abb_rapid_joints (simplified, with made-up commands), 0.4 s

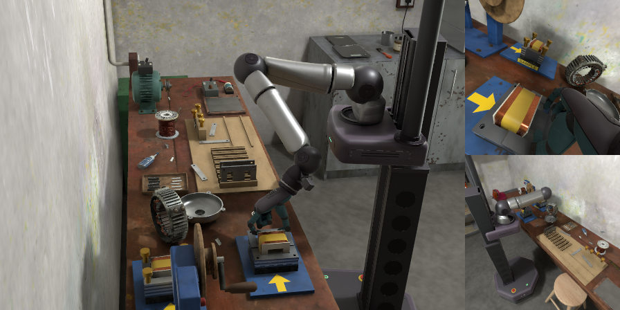R joints -1 83 60 122 37 -71 -45, 337 344 65, -5 23 -97, 98 19 0, 28, tips 18 17 108, 18 75 109, 7 45 64, -11 43 56, -22 42 51. Torso joints 736. Base. Camera 387 1650 994, 4 -89 -46, -100 -5 2
MoveAbsJ [-0.7,83.2,59.9,122.2,37.3,-71.0,-45.0], v10, fine, tool0;
g_MoveTo 27.9;
Set_thumb [17.7,17.1,107.5];
Set_index [17.9,74.9,108.9];
Set_middle [6.8,45.1,63.5];
Set_ring [-10.6,43.1,56.3];
Set_little [-22.4,41.7,50.9];
Set_torso [736.4];
Set_base [0.0,0.0,0.0];

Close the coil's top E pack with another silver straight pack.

MoveAbsJ [-1.0,79.5,59.5,123.6,43.1,-73.4,-48.5], v60, fine, tool0;
g_MoveTo 26.6;
Set_thumb [16.9,18.4,106.5];
Set_index [16.8,76.2,107.9];
Set_middle [5.8,43.3,73.0];
Set_ring [-9.5,39.7,64.3];
Set_little [-20.8,38.7,58.5];
Set_base [0.1,-0.1,0.0];
